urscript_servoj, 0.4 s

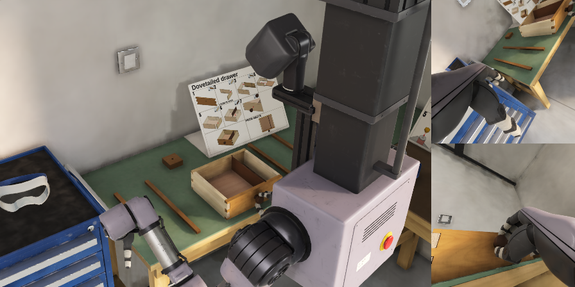R joints 1 10 47 -149 -75 -158, 496 -335 46, 99 -14 1, -8 -52 85, 24, tips 15 28 124, 22 67 125, 5 67 125, -12 42 56, -28 39 51. L joints 21 -1 111 20 -100 -26, 531 205 159, 0 0 -100, -82 57 0, 96, tips 15 12 123, 26 -106 124, 5 -106 126, -16 -107 122, -39 -99 105. Torso joints 455. Base. Camera -457 848 1281, 59 -59 -55, -71 -71 1
servoj([0.0214, 0.1720, 0.8186, -2.5921, -1.3025, -2.7566]) # right
rq_move(192) # right
set_thumb([0.015, 0.028, 0.124]) # right
set_index([0.022, 0.067, 0.125]) # right
set_middle([0.005, 0.067, 0.125]) # right
set_ring([-0.012, 0.042, 0.056]) # right
set_little([-0.028, 0.039, 0.051]) # right
servoj([0.3600, -0.0146, 1.9451, 0.3427, -1.7398, -0.4542]) # left
rq_move(0) # left
set_thumb([0.015, 0.012, 0.123]) # left
set_index([0.026, -0.106, 0.124]) # left
set_middle([0.005, -0.106, 0.126]) # left
set_ring([-0.016, -0.107, 0.122]) # left
set_little([-0.039, -0.099, 0.105]) # left
set_torso([0.455])
set_base([0.000, 0.000, 0.0000])

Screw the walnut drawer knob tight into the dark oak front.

servoj([-0.0629, 0.0660, 1.0463, -2.2372, -1.0530, -2.5431]) # right
rq_move(231) # right
set_thumb([0.016, 0.041, 0.121]) # right
set_index([0.021, 0.058, 0.123]) # right
set_middle([0.005, 0.060, 0.123]) # right
set_ring([-0.011, 0.042, 0.057]) # right
set_little([-0.027, 0.039, 0.051]) # right
set_thumb([0.015, 0.012, 0.124]) # left
set_index([0.026, -0.106, 0.125]) # left
set_little([-0.040, -0.102, 0.103]) # left
